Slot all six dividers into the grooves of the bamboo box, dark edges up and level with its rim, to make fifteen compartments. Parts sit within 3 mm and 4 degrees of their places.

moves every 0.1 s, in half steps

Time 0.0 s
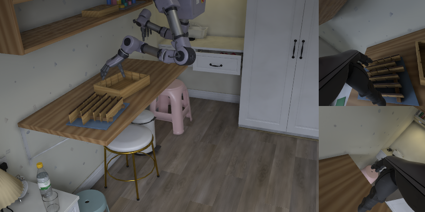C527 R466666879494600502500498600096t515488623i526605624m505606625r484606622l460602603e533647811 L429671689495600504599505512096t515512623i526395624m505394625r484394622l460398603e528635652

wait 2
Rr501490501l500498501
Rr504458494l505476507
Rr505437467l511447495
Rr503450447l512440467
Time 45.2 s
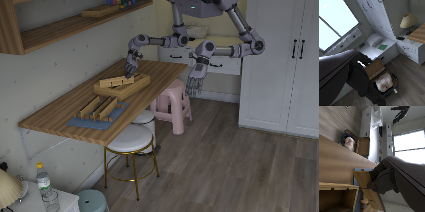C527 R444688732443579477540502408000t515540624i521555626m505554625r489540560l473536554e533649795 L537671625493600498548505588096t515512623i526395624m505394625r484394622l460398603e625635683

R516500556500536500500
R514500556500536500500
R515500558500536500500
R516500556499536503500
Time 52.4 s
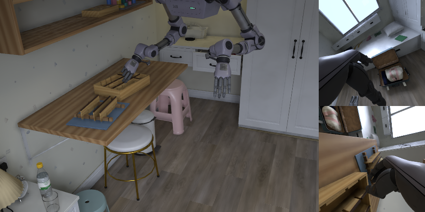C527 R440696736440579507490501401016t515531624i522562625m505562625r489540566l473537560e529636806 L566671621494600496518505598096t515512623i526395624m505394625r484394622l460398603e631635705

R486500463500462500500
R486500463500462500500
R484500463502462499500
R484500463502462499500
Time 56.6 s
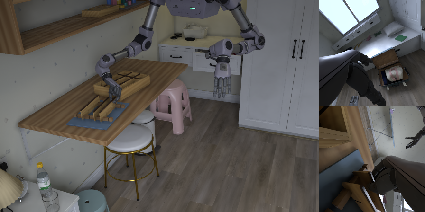C527 R424711692481580444597506476003t515537625i521556625m505554626r489540566l473537560e470645768 L566671621494600496518505598096t515512623i526395624m505394625r484394622l460398603e631635705

Rt502514495i500495498m500493497r500500499l500501499
Rt504528488i499490495m500487493r500500497l500500497
Rt505536482i499485493m500483491
Rt505534483i499485493m500483490r500500497l500500497
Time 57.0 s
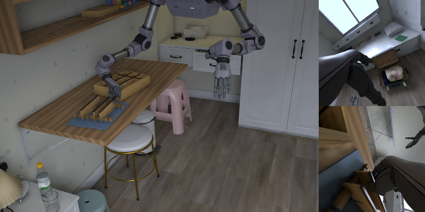C527 R424712692481580444597505476000t515539624i521554625m505553625r489540563l473537557e470645768 L566671621494600496518505598096t515512623i526395624m505394625r484394622l460398603e631635705

Rt506532484r500500498l500499497
hold
hold
hold
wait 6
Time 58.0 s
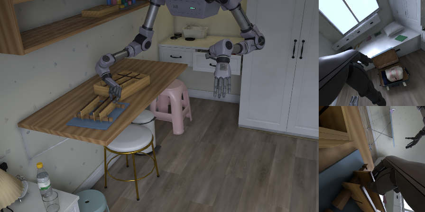C527 R424712692481580443597505476000t515540624i521554625m505553625r489540561l473536554e469645768 L566671621494600496518505598096t515512623i526395624m505394625r484394622l460398603e631635705

R500476500
R500448500
R498424501
R498412501
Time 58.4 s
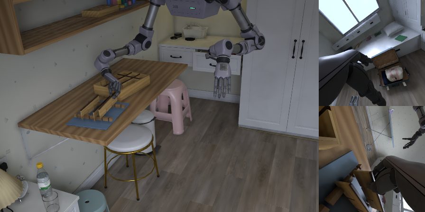C527 R424702692481580444597506476000t515540624i521555625m505552625r489540561l473536554e470645772 L566671621494600496518505598096t515512623i526395624m505394625r484394622l460398603e631635705

R500418500
R500438500
R502464499
hold
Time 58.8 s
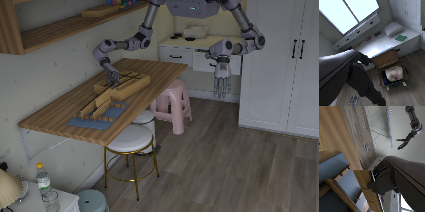C527 R424688692481581444597506476000t515540624i521555625m505552625r489540561l473536554e468644776 L566671621494600496518505598096t515512623i526395624m505394625r484394622l460398603e631635705

hold
hold
R503500510500508500500
R507500523500516500500
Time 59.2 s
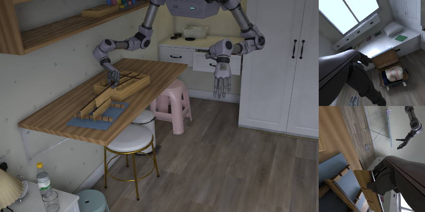C527 R424688692480581444596506474000t515540624i521555625m505552625r489540561l473536554e468644777 L566671621494600496518505598096t515512623i526395624m505394625r484394622l460398603e631635705

R512502536500526500500
R513500542500532500500
R517500547501536502500
R518500549499538503500
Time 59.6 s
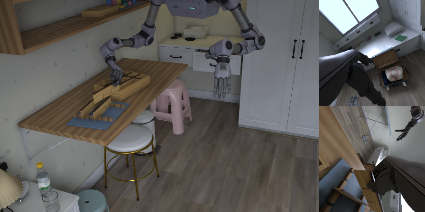C527 R427688702468581451588506453000t515540624i521555625m505552625r489540561l473536554e475643792 L566671621494600496518505598096t515512623i526395624m505394625r484394622l460398603e631635705

R519500546498538501500
R517500547498536501500
R517500547499536503500
R518500549501538502500
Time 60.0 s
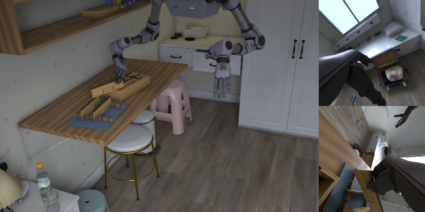C527 R430688712455580461571506430000t515540624i521555625m505552625r489540561l473536554e484639807 L566671621494600496518505598096t515512623i526395624m505394625r484394622l460398603e631635704

R518500549500538500500
R515500546501536502500
R515502548501538502500
R517502547499538503500
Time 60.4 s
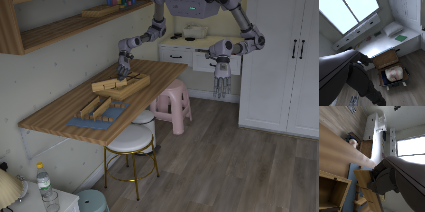C527 R433688723446580476549507413000t515540624i521555625m505552625r489540561l473536554e497636816 L566671621494600496518505598096t515512623i526395624m505394625r484394622l460398603e631635705

R517500547499538503500
R515500548501538502500
R515500546501536502500
R515500546501538502500
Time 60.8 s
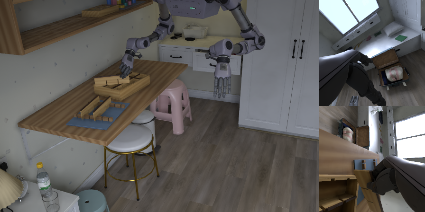C527 R436688734440580491523507403000t515540624i521555625m505552625r489540561l473536554e511633819 L566671621494600496518505598096t515512623i526395624m505394625r484394622l460398603e631635705

R515500548501538502500
R515502546501538502500
R513502546501538502500
R515500546501538502500
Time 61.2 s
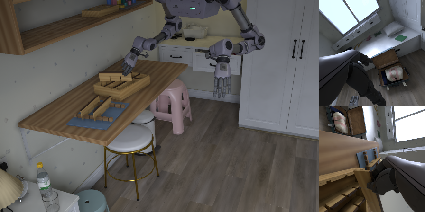C527 R439688744440580506498507400000t515540624i521555625m505552625r489540561l473536554e524629819 L566671621494600496518505598096t515512623i526395624m505394625r484394622l460398603e631635705

R513500548501538502500
R513502546501536502500
R512508544501536502500
R511514541501532502500
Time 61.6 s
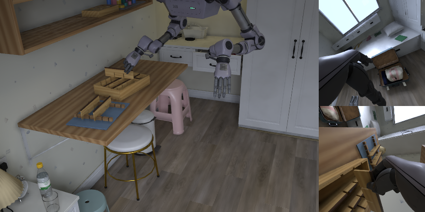C527 R442689754443579523471507405000t515540624i521555625m505552625r489540561l473536554e532626819 L566671621494600496518505598096t515512623i526395624m505394625r484394622l460398603e631635705

R507526529501524502500
R504532518500516500500
R502524508
hold
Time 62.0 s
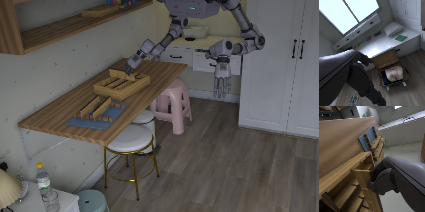C527 R444694760448579532456507410000t515540624i521555625m505552625r489540561l473536554e533625819 L566671621494600496518505598096t515512623i526395624m505394625r484394622l460398603e631635705

hold
hold
R500502500503498501500
R500508500
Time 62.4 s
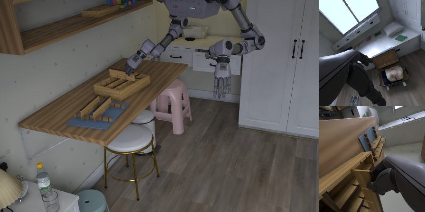C527 R444695761447579532456507410000t515540624i521555625m505552625r489540561l473536554e533625819 L566671621494600496518505598096t515512623i526395624m505394625r484394622l460398603e631635705

R502516499
R502520499
R500514500
hold
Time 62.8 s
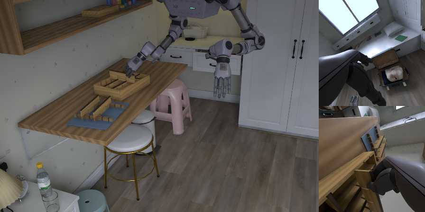C527 R444698760447578532457507410000t515540624i521555625m505552625r489540561l473536554e532626818 L566671621494600496518505598096t515512623i526395624m505394625r484394622l460398603e631635705

hold
hold
R500516500
R500534500
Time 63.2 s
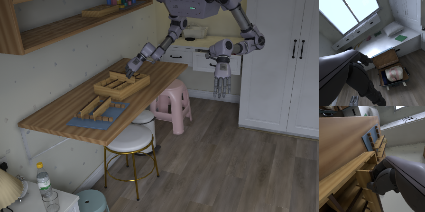C527 R444701760447579532457507410000t515540624i521555625m505552625r489540561l473536554e532627818 L566671621494600496518505598096t515512623i526395624m505394625r484394622l460398603e631635705

R500544500
R500548500
R500546500
R500538500
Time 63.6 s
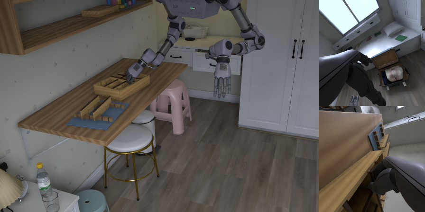C527 R444710760447578532457507410000t515540624i521555625m505552625r489540561l473536554e528630816 L566671621494600496518505598096t515512623i526395624m505394625r484394622l460398603e631635705

R500522500
hold
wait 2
R500500500t502517494i499492497m500491496
R498500501t500499500i500499500m500499500
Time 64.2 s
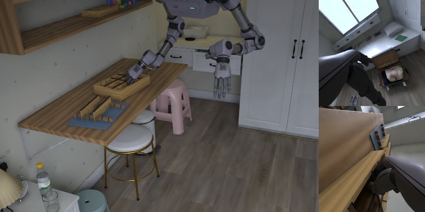C527 R444712760447579532457507410000t515540624i521555625m505552625r489540561l473536554e527630816 L566671621494600496518505598096t515512623i526395624m505394625r484394622l460398603e631635705

Ri500501500m500501500
hold
Rt500500499i500501499m500501499
R500496500i500501500m500501500
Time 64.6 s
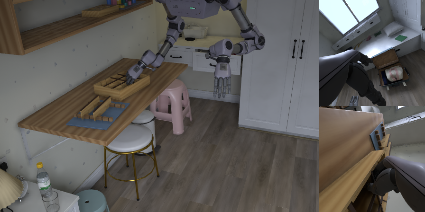C527 R444712761447579532457507410004t515537624i521557625m505554625r489540561l473536554e527630816 L566671621494600496518505598096t515512623i526395624m505394625r484394622l460398603e631635705

R500478500t500496500i500505500m500505500
R499458498500498500500t500494500i501507500m500508500r500500502l500500503
R496444487500490500500i500505500m500506500r500500504l500501504
R490440476500480500500t500498500i500501500l500501504
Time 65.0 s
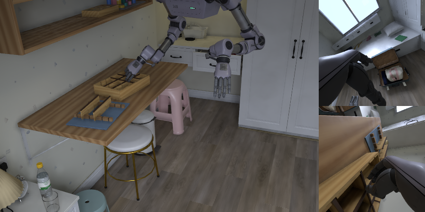C527 R443702759445579529462507408016t515532624i522563625m505561625r489540564l473537557e529628817 L566671621494600496518505598096t515512623i526395624m505394625r484394622l460398603e631635705

R485458465502472499500
R481480462502468499500r500500501
R480492456500464500500r500500501l500500501
R480496456500462500500
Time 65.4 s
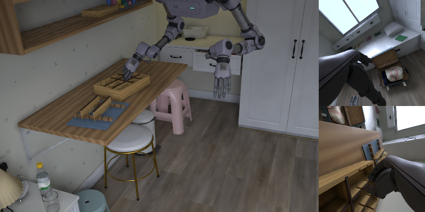C527 R439698749440579515485507401015t515532624i522562625m505561625r489540566l473537559e527630817 L566671621494600496518505598096t515512623i526395624m505394625r484394622l460398603e631635705

R479498454500462500500
R480500456499464498500
R480500456499464498500
R480498456499462498500
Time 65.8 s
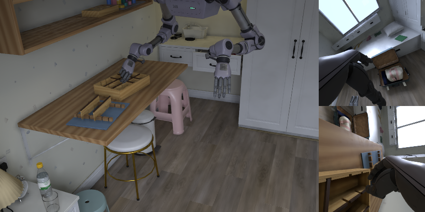C527 R434698739439579498512507401015t515532624i522562625m505561625r489540566l473537559e516633817 L566671621494600496518505598096t515512623i526395624m505394625r484394622l460398603e631635705

R480498456499462498500
R477498455499462498500
R478500457499464498500
R478500457499464498500
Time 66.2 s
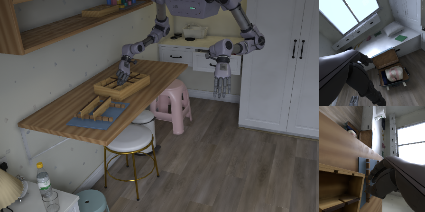C527 R430698729442579481539507408015t515532624i522562625m505561625r489540566l473537559e502636816 L566671621494600496518505598096t515512623i526395624m505394625r484394622l460398603e631635705

R477500455499462498500
R477498455499462498500
R478498457499462498500
R478498457499464498500
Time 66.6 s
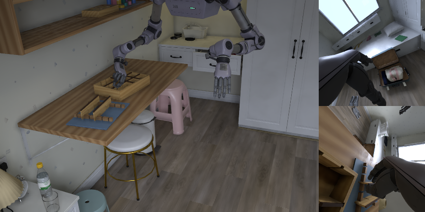C527 R425698719450580466563507423015t515532624i522562625m505561625r489540566l473537559e487638811 L566671621494600496518505598096t515512623i526395624m505394625r484394622l460398603e631635705

R477498455499464498500
R476500453501462497500
R475500455502464499500
R475498454500464500500
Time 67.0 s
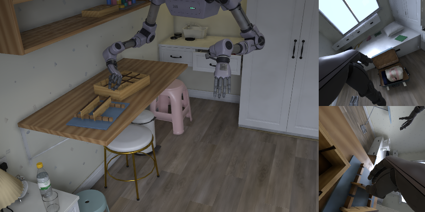C527 R421698708461580454582507443015t515532624i522562625m505561625r489540566l473537559e476641799 L566671621494600496518505598096t515512623i526395624m505394625r484394622l460398603e631635705

R477498455499464498500
R477500455499464498500
R478506457499466498500
R479512461502468499500
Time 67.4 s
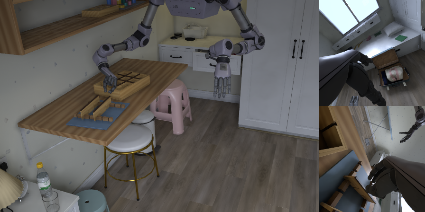C527 R416698698476580445594506466015t515532624i522562625m505561625r489540566l473537559e466642782 L566671621494600496518505598096t515512623i526395624m505394625r484394622l460398603e631635705

R484522471502476499500
R489528480502486499500
R498520492500494500500
R499506498500498500500
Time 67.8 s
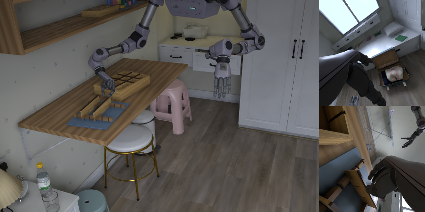C527 R415702695481580443597506476015t515532624i522562625m505561625r489540566l473537559e462642771 L566671621494600496518505598096t515512623i526395624m505394625r484394622l460398603e631635705

hold
hold
R500518500
R500536500
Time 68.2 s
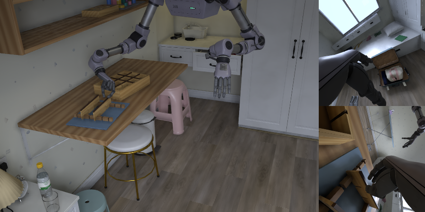C527 R415705695482580443597505476015t515532624i522562625m505561625r489540566l473537559e462642770 L566671621494600496518505598096t515512623i526395624m505394625r484394622l460398603e631635705

R500542500
R498538501
R499524503
hold
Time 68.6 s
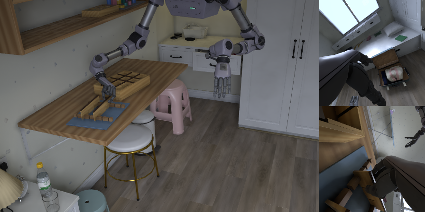C527 R415712695481580443597505476015t515532624i522562625m505561625r489540566l473537559e461641766 L566671621494600496518505598096t515512623i526395624m505394625r484394622l460398603e631635705

hold
Rm500498500
Rt500504500i500497500m500495500
R500502500m500495500
Ri500496500m500495500
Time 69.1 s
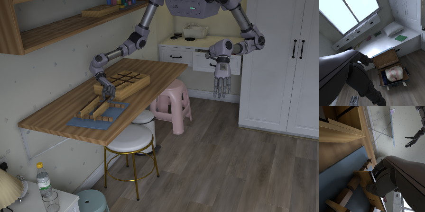C527 R415712695481580443597506476009t515534624i522560625m505557625r489540566l473537559e462641766 L566671621494600496518505598096t515512623i526395624m505394625r484394622l460398603e631635705

Rt500503500i500496500m500495500
Rt500503501m500495500
Rt500503500i500496500
Rt500499500i500496500m500500499
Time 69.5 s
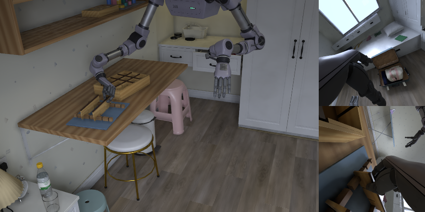C527 R414712695481580443597506476003t515536625i521555625m505553626r489540566l473537559e462641766 L566671621494600496518505598096t515512623i526395624m505394625r484394622l460398603e631635705

Ri500496500m500500499
Rt500509497i500498499m500495498
Rt502524491i499493496m500489495r500501498l500500498
Rt504534484i499487493m500485492r500500497
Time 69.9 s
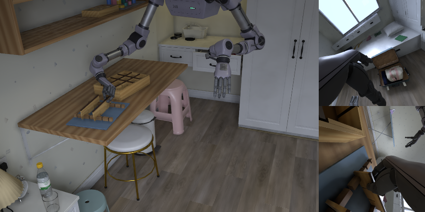C527 R415712695481580443597506476000t515538624i521554625m505552625r489540565l473537559e462641766 L566671621494600496518505598096t515512623i526395624m505394625r484394622l460398603e631635705

Rt506534483i499484492m500483490l500499495
hold
hold
hold
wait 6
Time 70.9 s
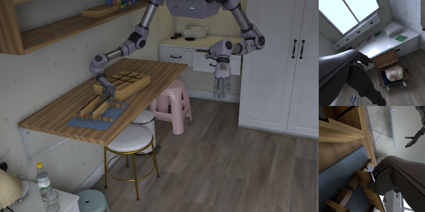C527 R415712695481580443597506476000t515539624i521554624m505552625r489540563l473536554e462641766 L566671621494600496518505598096t515512623i526395624m505394625r484394622l460398603e631635705

R500476500
R500448500
R498424501
R500412500
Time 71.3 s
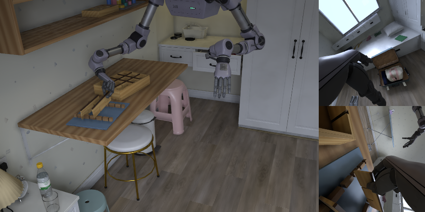C527 R414702695481580443597506476000t516539624i521554624m505552625r489540563l473536554e462641771 L566671621494600496518505598096t515512623i526395624m505394625r484394622l460398603e631635705

R500418500
R500438500
R500464500
hold
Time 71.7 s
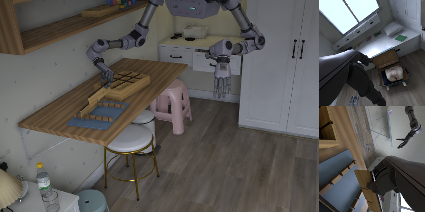C527 R414688695481580443597506476000t516539624i521554625m505551625r489540563l473536554e460640776 L566671621494600496518505598096t515512623i526395624m505394625r484394622l460398603e631635705

hold
hold
R504500507500508500500
R507500517500516500500
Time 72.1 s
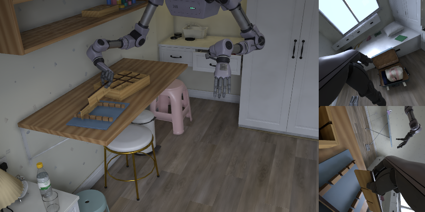C527 R415688695480580444596506474000t516539624i521554625m505551625r489540563l473536554e461640778 L566671621494600496518505598096t515512623i526395624m505394625r484394622l460398603e631635705

R514502529501526502500
R517500534501532502500
R521500539501536502500
R519500538501538502500
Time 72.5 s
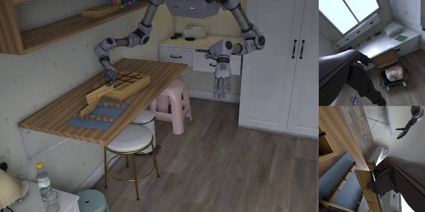C527 R417688702469581449590507456000t516539624i521554625m505551625r489540563l473536554e467641792 L566671621494600496518505598096t515512623i526395624m505394625r484394622l460398603e631635705

R519500538499538503500
R520500538499536503500
R520500538501536502500
R518500536501536502500
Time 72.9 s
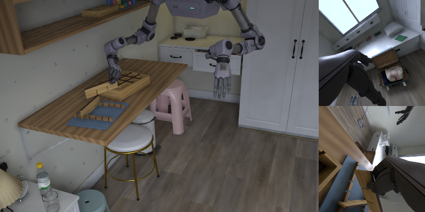C527 R421688711454580462571508430000t516539624i521554625m505551625r489540563l473536554e477639805 L566671621494600496518505598096t515512623i526395624m505394625r484394622l460398603e631635705

R518500536501536502500
R518500536501536502500
R518500536499538503500
R518502536501538502500
